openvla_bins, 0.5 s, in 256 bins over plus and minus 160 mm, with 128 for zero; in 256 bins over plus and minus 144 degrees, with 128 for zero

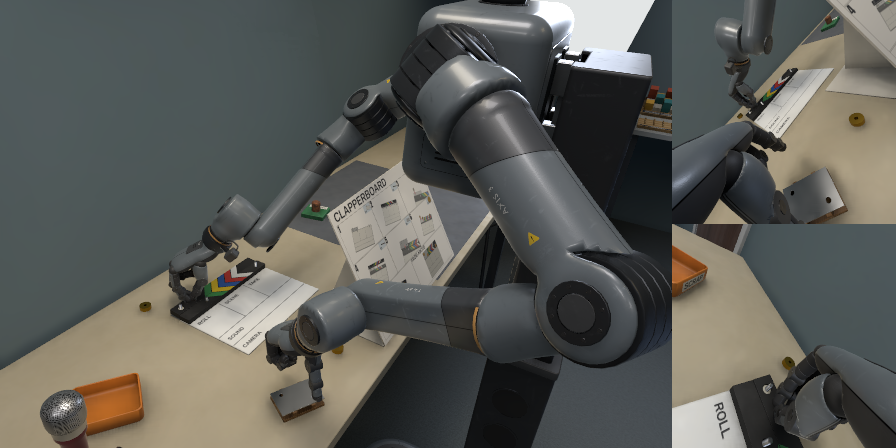R -321 158 1085, -7 88 48, -99 -2 -11, 0, tips 17 43 122, 24 53 123, 6 54 123, -13 41 61. L -67 252 843, -4 87 49, 61 41 -68, 70, tips 17 12 122, 29 -105 124, 6 -44 75, -13 -40 67. Base. Camera 711, 4 -87 -49

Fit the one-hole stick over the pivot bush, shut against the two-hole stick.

126 109 118 128 128 128 87 128 113 128 130 141 128 128 141 128 128 127 133 127 133 131 128 128 128 126 128 116 129 127 143 126 128 128 128 128 128 128 128 128 128
